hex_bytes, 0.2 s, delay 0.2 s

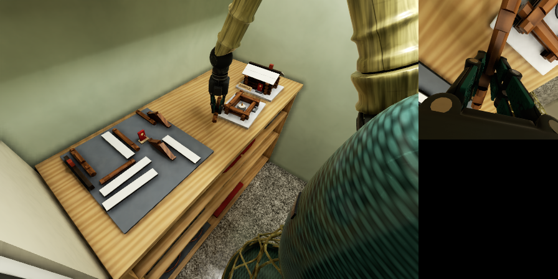R 51 533 709, -1 100 0, 99 1 -17, 19. Base. Camera 639, 2 73 69, 100 -3 0

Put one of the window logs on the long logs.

9A69CA80B7FC802944E69800800800
